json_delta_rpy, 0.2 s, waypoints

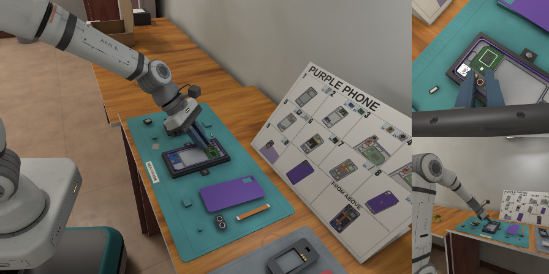R 590 85 30, 59 -29 -75, -46 -89 -2, 13. Base. Camera 529 -441 513, 9 75 -66, 100 -7 6

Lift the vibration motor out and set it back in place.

{"arm": {"position": {"x": 0.3, "y": 1.0, "z": 5.8}, "rotation": {"roll": 0.1, "pitch": 0.3, "yaw": 0.1}}, "base": {"forward": 0.5, "left": 0.0, "turn_left": 0.0}}
